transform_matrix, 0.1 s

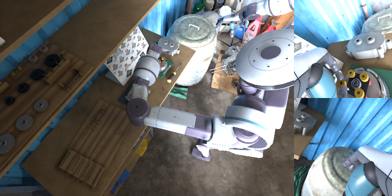R 299 -653 152, -1 0 -100, 94 -35 0, 119, tips 21 -14 152, 30 130 154, 6 130 155. L 703 -218 107, 1 0 -100, -57 82 -1, 5, tips 25 -39 133, 27 -74 136, 9 -56 79. Base. Camera 324 556 1185, 23 -37 -90, -89 -44 -5
right matrix: 0.349 0.937 -0.005 0.299 0.937 -0.349 -0.004 -0.653 -0.005 -0.004 -1.000 0.152; gripper: 0.119; thumb: 0.021 -0.014 0.152; index: 0.030 0.130 0.154; middle: 0.006 0.130 0.155
left matrix: -0.822 -0.569 0.005 0.703 -0.569 0.822 -0.003 -0.218 -0.003 -0.006 -1.000 0.107; gripper: 0.005; thumb: 0.025 -0.039 0.133; index: 0.027 -0.074 0.136; middle: 0.009 -0.056 0.079
base: 0.000 0.000 0.000

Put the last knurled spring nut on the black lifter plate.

right matrix: 0.349 0.937 -0.005 0.299 0.937 -0.350 -0.003 -0.654 -0.005 -0.003 -1.000 0.151
left matrix: -0.823 -0.569 0.007 0.702 -0.569 0.823 -0.005 -0.217 -0.003 -0.008 -1.000 0.104; gripper: 0.000; thumb: 0.025 -0.044 0.130; index: 0.028 -0.067 0.133; middle: 0.009 -0.055 0.079
